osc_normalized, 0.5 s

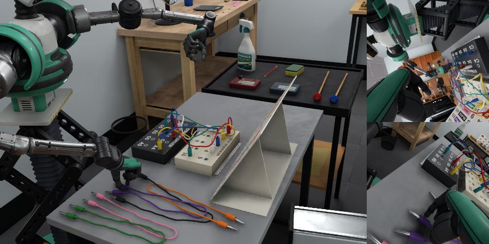R 312 -249 816, -6 3 -100, 41 91 0, 8, tips 15 30 125, 16 63 125, 7 43 74, -10 41 65, -22 39 60. L 563 202 1074, 26 -86 -43, 95 30 -1, 8, tips 15 -30 124, 15 -63 125, 6 -43 74, -10 -40 66, -22 -39 59. Base. Camera 580 -1249 1550, -6 89 -46, 100 3 -7

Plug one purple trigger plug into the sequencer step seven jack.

[0.001, 0.002, -0.021, 0.000, 0.000, 0.000, 0.93, -0.005, 0.030, 0.001, -0.003, -0.025, 0.002, 0.000, 0.000, 0.000, 0.000, 0.000, 0.000, 0.000, 0.000, 0.000, 0.000, 0.000, 0.000, 0.000, 0.000, 0.000, 0.82, 0.000, 0.000, 0.000, 0.000, 0.000, 0.000, 0.000, 0.000, 0.000, 0.000, 0.000, 0.000, 0.000, 0.000, 0.000, 0.000, 0.000, 0.000]
